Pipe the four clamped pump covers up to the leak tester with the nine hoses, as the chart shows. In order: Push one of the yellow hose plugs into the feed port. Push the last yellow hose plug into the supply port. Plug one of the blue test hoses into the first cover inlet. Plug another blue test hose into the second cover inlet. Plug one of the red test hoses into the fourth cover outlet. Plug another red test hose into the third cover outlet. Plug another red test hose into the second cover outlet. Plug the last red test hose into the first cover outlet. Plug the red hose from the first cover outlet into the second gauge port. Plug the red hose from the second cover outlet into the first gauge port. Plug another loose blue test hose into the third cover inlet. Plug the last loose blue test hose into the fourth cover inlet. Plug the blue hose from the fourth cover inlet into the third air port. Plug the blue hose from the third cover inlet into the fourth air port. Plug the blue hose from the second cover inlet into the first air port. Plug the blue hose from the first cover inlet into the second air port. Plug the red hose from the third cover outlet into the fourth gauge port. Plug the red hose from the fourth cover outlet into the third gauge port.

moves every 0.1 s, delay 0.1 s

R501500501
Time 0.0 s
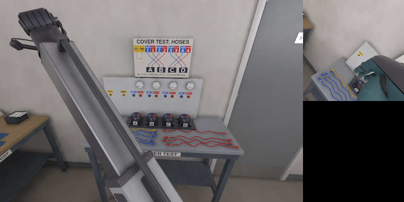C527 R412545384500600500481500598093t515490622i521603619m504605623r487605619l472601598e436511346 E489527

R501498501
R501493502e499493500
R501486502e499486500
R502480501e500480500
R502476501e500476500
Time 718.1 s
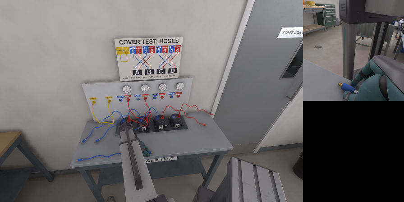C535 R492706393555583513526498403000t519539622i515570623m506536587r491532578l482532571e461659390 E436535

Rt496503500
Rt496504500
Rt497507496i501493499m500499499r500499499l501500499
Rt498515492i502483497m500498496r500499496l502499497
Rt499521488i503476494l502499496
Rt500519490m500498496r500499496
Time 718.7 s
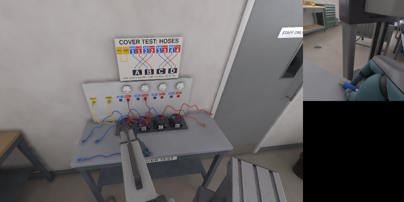C535 R492706393555583513525498403000t519544621i516569623m506536587r491531578l482532570e461659390 E436535

Rt500517491m500498496r500499496l502499496
Rm500498496r500499496l502499496
Rm501498496r500499496
Rm501498496r500499496l501500496
hold
Rm500498496r500499496l501500497
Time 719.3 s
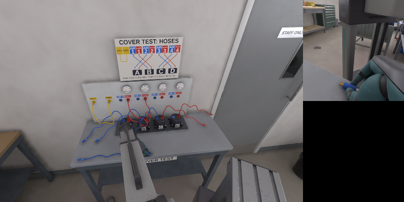C535 R492706393555583512525497403000t519546620i516568623m506535583r492529570l483530561e461659390 E436535

Rr500499496l501500498
hold
Rt501516492m500499496r500500496l500501499
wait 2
R499500502m501499496r500500497l501501499
R499497501
R500493501502499501500i503478494m501499496
R500490500t500510496i502486497m500499496
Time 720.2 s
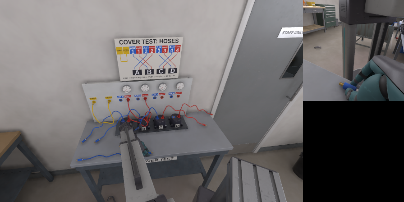C535 R492705393554583512525498403000t519545620i515567623m507534579r492528564l483531557e461659390 E436535

R499493500t499504498i501492498m500499496
Rt499505498i501492499m500499496
Ri501493499m500499496
R499500500t500507497m500499496
Rt501510496i502490498m500499496
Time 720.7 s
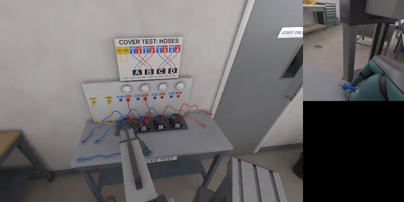C535 R492703393554583514526499404000t518543621i515567623m507534575r492528564l483531557e462656389 E436535

R499498500t501514494i502486497
R499496500501500500500t502515493i502485496
R499495500
R499495500501499500500
R499495500
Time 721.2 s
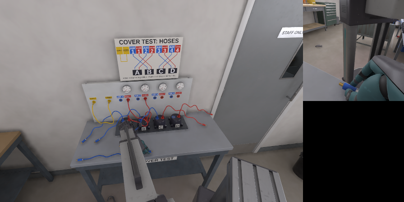C535 R492701393554583515526500404000t519544621i515566622m507533571r492528564l483531557e462655388 E436535

R499496500m500500499
hold
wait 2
Rt501514494l501499506
hold
hold
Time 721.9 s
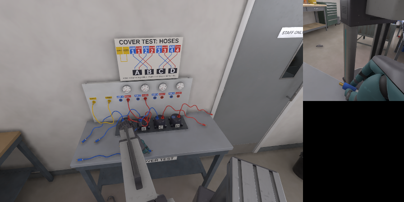C535 R492700393553583516527501404000t519544621i515566622m507533571r493528565l483530558e462653388 E436535

Rl502500505
Rl502500505
Rl502500505
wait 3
R503489502503501503500
R509479504506503506500
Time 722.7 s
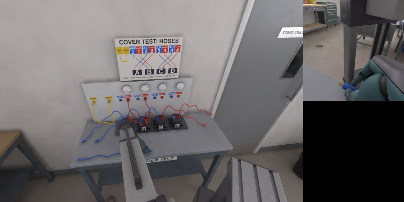C535 R492700393553583516527501404000t519544621i515566622m507533571r493528564l483529565e462653388 E436535

R518478507508508510500
R526482511509512513500
R532484515510515515500
R534486515511516515500
R535487515512516515500
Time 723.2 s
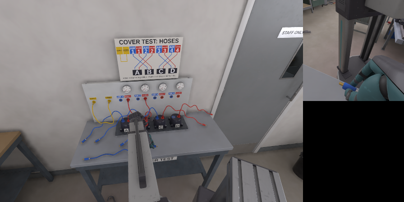C535 R500691396542589520513516402000t519544621i515566622m507533570r493528564l483529565e480638390 E436535

R535487515512516514500
R535486515512516514500
R535486515513516514500
R536486516513516513500
R536486517513516513500
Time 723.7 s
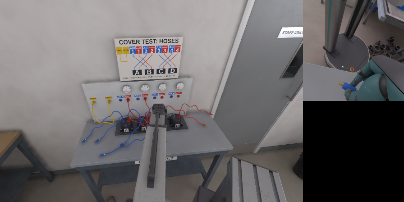C535 R520684406522592531473537411000t519544621i515566622m507533570r493528564l483529565e510626391 E436535

R535486521514516513500
R535486524515516513500
R535486525515515513500
R536486526515515514500
R536485527515515514500
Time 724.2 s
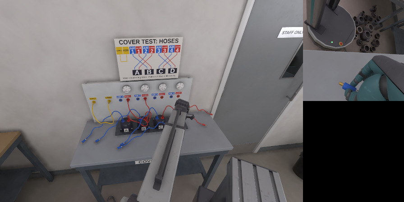C535 R539676418512586549439545435000t519544621i515566622m507533570r493528564l483529565e538620390 E436535

R535485529515514514500
R528486532515513514500
R519488536514512515500
R501492541514510517500
R484495546513507518500
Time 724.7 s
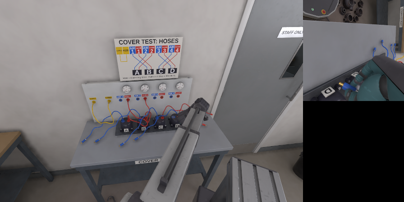C535 R555669433506575566416540462000t519544621i515566622m507533570r493528564l483529565e562619391 E436535

R475497548512505518500
R475500545511505518500
R481508535508506517500
R486516525505506515500
R491519517503505512500
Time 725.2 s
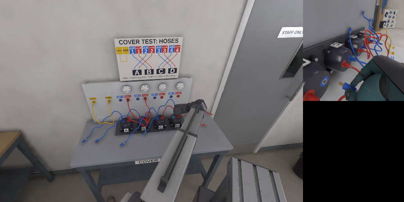C535 R547667458493559581403513482000t519544621i515566622m507533570r493528564l483529565e564629403 E436535

R494519511501504509500
R496512505500502505500
hold
hold
hold
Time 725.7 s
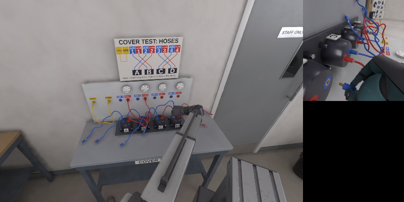C535 R545674463490556582401500488000t519544621i515566622m507533570r493528564l483529565e565640406 E436535

hold
hold
hold
R499502499501500499500
R500505498502500497500
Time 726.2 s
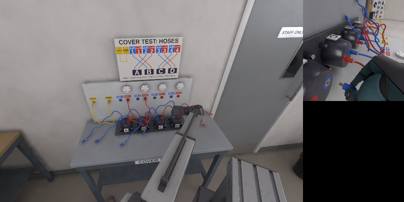C535 R545674463490556582401500488000t519544621i515566622m507533570r493528564l483529565e565640406 E436535

R501506498502500496500
R501506498501500496500
R500506498501500496500
R500506499501500496500
R500506499501500497500
